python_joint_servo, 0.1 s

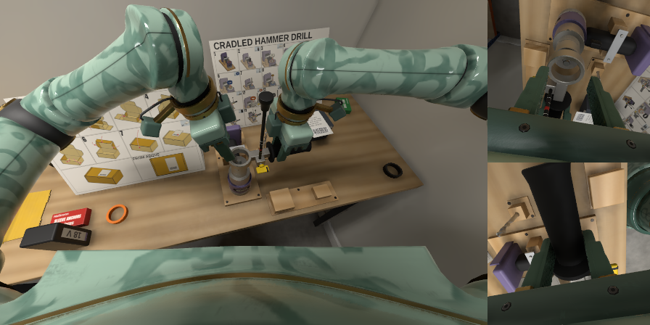R joints 91 33 -90 120 120 -105 17, 371 -92 183, -1 5 -100, -98 -21 0, 34. L joints 74 25 -63 126 124 -125 60, 346 34 239, 5 -26 -97, 98 21 0, 47. Torso joints 390. Base. Camera 117 -1 551, 51 -1 -86, -1 -100 0
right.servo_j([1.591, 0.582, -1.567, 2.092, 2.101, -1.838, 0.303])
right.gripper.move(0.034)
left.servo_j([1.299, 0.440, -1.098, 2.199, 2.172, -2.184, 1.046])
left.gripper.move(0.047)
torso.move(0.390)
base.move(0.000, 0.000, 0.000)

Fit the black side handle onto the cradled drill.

right.servo_j([1.592, 0.576, -1.575, 2.097, 2.090, -1.842, 0.316])
right.gripper.move(0.024)
